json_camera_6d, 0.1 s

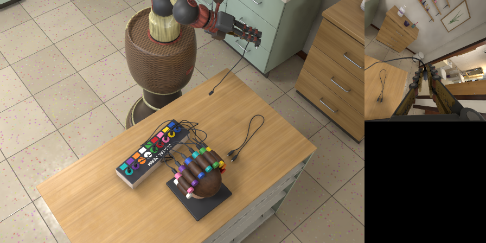R 248 -288 1339, 86 20 48, 49 -4 -87, 12. Base. Camera 2437, 2 -56 -83
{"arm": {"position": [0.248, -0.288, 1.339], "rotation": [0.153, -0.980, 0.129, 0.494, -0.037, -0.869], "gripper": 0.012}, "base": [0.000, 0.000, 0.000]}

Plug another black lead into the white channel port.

{"arm": {"position": [0.248, -0.292, 1.331], "rotation": [0.146, -0.982, 0.117, 0.483, -0.032, -0.875], "gripper": 0.000}, "base": [0.000, 0.000, 0.000]}
